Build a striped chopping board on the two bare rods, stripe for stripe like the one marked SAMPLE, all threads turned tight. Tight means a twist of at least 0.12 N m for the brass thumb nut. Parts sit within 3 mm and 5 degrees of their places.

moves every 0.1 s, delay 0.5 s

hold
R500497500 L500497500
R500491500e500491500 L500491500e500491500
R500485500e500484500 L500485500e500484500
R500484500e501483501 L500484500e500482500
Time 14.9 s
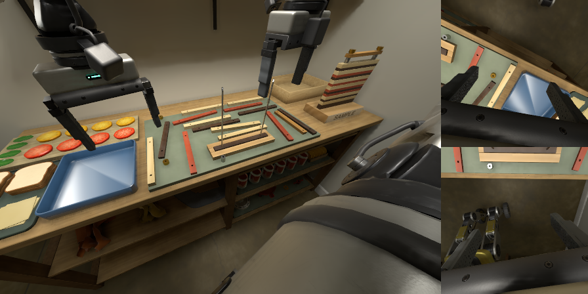C543 R531533331500600500580500559110e594496300 L451546304500600500419500441110e407500247 E464543

R500489500e500488501 L500489500e500488500
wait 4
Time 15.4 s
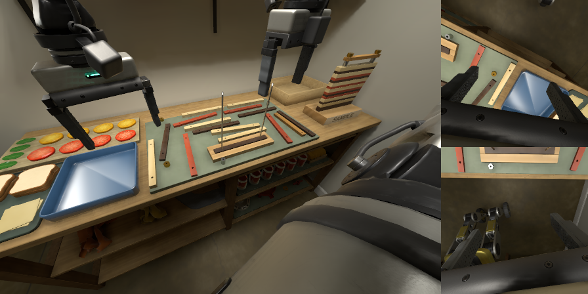C543 R531533331500600500580500559110e594496300 L451546304500600500419500441110e408501247 E464543

hold
L495499496500497500460
L489499490500494500460
L481499483500490500460
L475499479500486500471
L471498476500483500500
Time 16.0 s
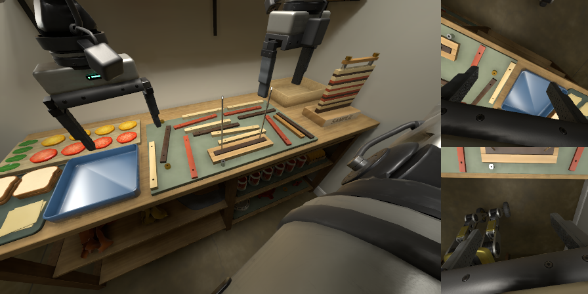C543 R531534331500600500580500559110e594496300 L451546304500600500419500441110e407500247 E464543

L469498475500482500500
L469498475500482500500
L470498475499482500500
L470498475499483500500e484499467
L470498475500483500500e486498466
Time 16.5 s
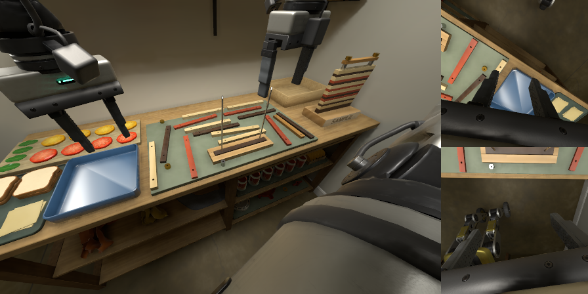C543 R531533331500600500580500559110e594496300 L443546298500600500429500430042e400500240 E464543

L470498474500482500500
L470498475499482500500
L470498475499482500500
R500500500 L470498475500482500500
L470498475500483501500
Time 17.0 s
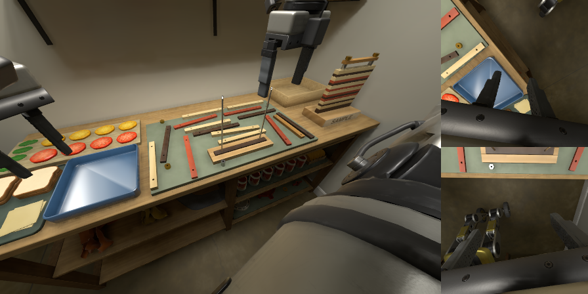C543 R531533331500600500580500559110e594496300 L427545284500600500457500410043e389500223 E464543

L470498475499483501500
L470498475499482500500
L470498475500482500500e498507469
L470498475500483500500e500506471
L473499477500485500500
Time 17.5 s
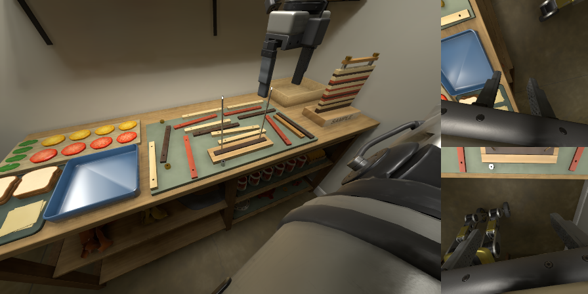C543 R531534331500600500580500559110e594496300 L410544270501600500490500401043e383503204 E464543

L479499483500489500500
L486499489500492501500
L493499495
L498500498499499500500
L500500500
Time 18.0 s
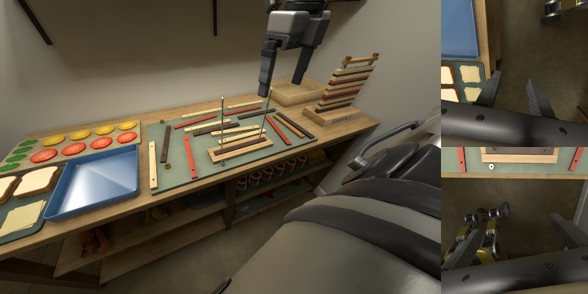C543 R531533331500600500580500559110e594496300 L393542256500600500523500403043e381507188 E464543

hold
hold
hold
hold
R501500500500501500500
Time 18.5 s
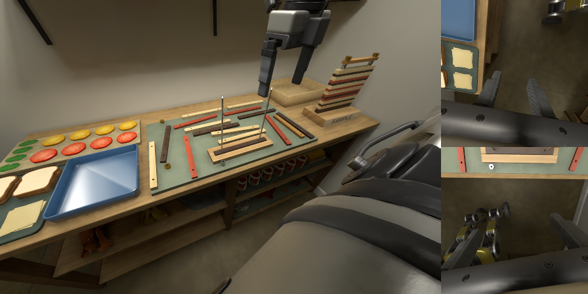C543 R531533331500600500580500559110e594496300 L387542250500600500535500406043e381510182 E464543

R502501501500503501500
R504501502499504502500
R505502502499506502500e505505498
R506503502499508503500e507506496
R507504502499509504500e508511497
R508505503498511504500e508513498
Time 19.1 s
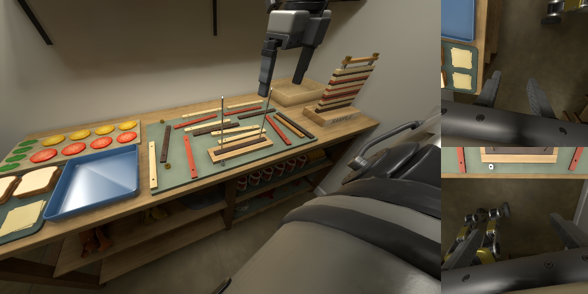C543 R532533331500600500581500558110e594496300 L387542250500600500535500406043e381510182 E464543

R508506503497512504500e508514498
R507507503497512505500e508515498
R506508503496513505500e508517499
R504509503495514505500e506518501
R502511503494513505500e506521502
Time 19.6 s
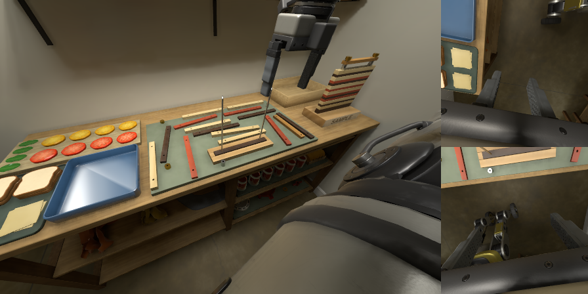C543 R535536333493600498589507544110e598502299 L387542250500600500535500406043e381510182 E464543

R500511503494513505500e504521504
R497511503494513505500e502522506
R494512503493512505500e500522508
R491512502493512504500e498522510
R488511502493511503500e496521512
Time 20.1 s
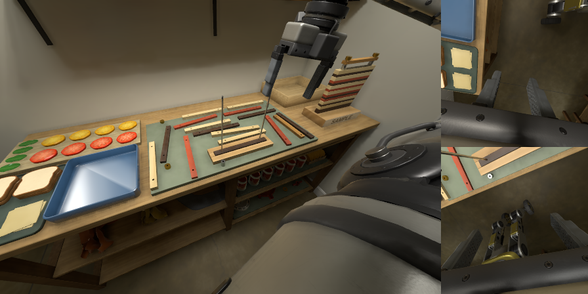C543 R538539334483598493596518522110e602509298 L387542250500600500535500406043e381510182 E464543

R485510501493510502500e493518515
R482509501493509501500e491515516
R480508501493508500500e487513517
R479506501494508498500e486511518
R479504501495507497500e485505518 Le501498500
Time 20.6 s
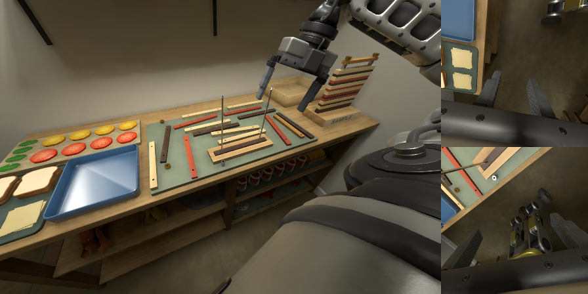C543 R534547336471595485596528494110e602524303 L387542250500600500535500406043e381510182 E464543

R479502500496506496500e483501517
R478499500498507495500e482497518 Le501499500
R480499500499507494500e482493515
R483497500500507493500e483491513
R484496500501507493500e484488512 Le499503500
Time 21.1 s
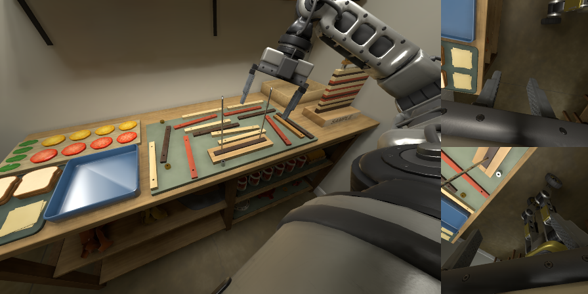C543 R524551336470593478594525476110e595530312 L387543250500600500535500406043e381510182 E464543

R486496501502507493500e485487510
R488495501503507493500e486485508
R490494501503508493500e488483506
R493493502504508493500e488483505
R495494503505507493500e490483503
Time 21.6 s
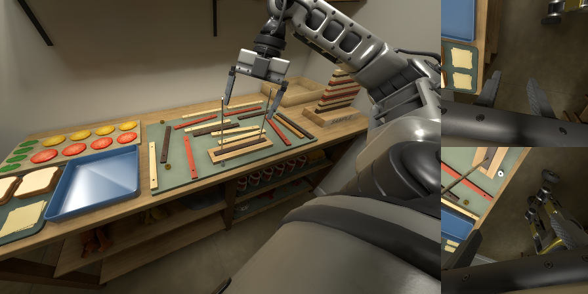C543 R514550336478595480592514464110e587528320 L387543250500600500535500406043e381509182 E464543

R496494503505507494500e491485502
R497493503504507495500e492485501
R499494503504507495500e494484499
R500495503504506496500e495487499
R499495502503505497500e496491499
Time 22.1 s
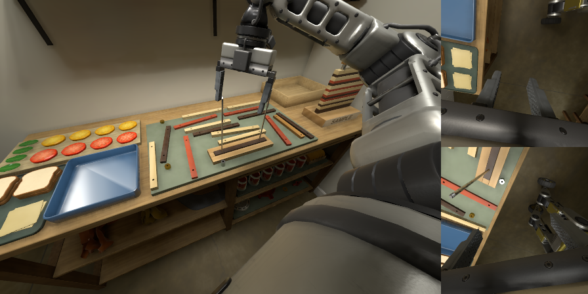C543 R508547337489599488587504452110e579519324 L387542250500600500535500406043e381510182 E464543

R500496502503504497500e496492499
R500497502502502498500e498494499
R500499501501501499500
hold
R500500500
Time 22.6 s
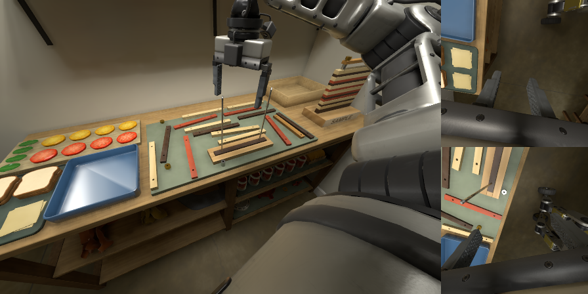C543 R507544339497600497581500441110e576511324 L387542250500600500535500406043e381510182 E464543

hold
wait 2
B500500497
B500500492
B500500485
B500500477
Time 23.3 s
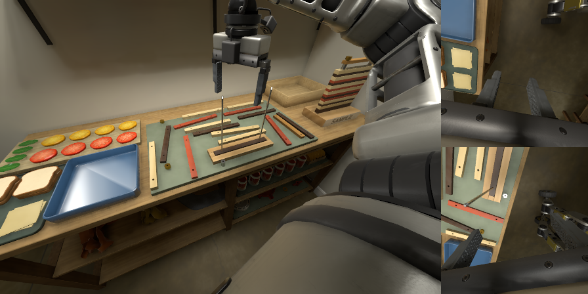C543 R507542339500600500579500439110e575508324 L387542250500600500535500406043e381510182 E464543

R501500500 B500500470
L500500501 B500500463
R501500500 B500500457
B500500452
B500500446
R501500500500501500500 B500500441
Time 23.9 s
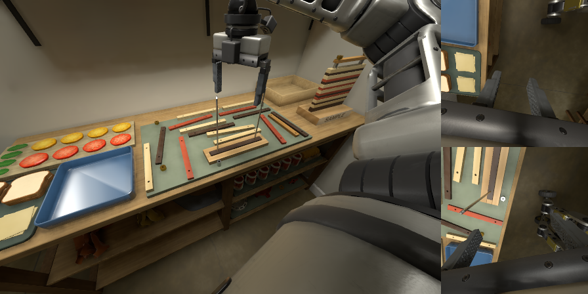C543 R507542339500600500579500439110e575508324 L387542250500600500535500406043e381510182 E464543

L501500501 B500500436
B500500431
B500500427
B500500425
B500500422
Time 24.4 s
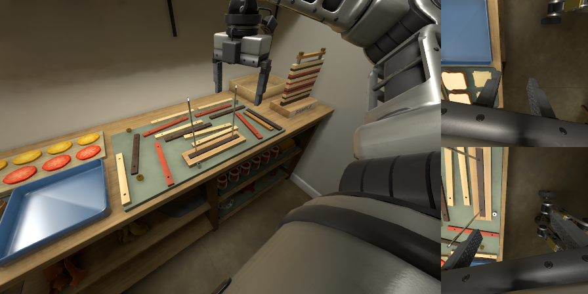C543 R508542339500600500579500439110e578508322 L387542251500600500535499406043e380509185 E464543

B500500420
B500500418
B500500417
B500500417
B500500418
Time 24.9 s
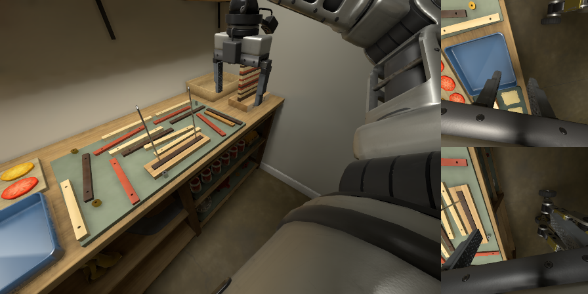C543 R508542339500600500578500438110e575508324 L387542251500600499535499406043e381509183 E464543

B500500419
B500500420
B500500422
B500500425
B500500428
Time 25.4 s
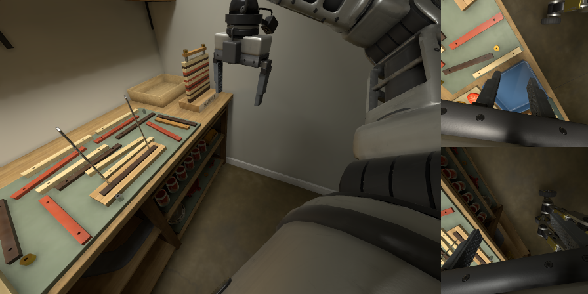C543 R508542339500600500578500438110e575508324 L387542251500600499535499406043e381509183 E464543

B500500432
B500500437
B500500442
B500500447
B500500452
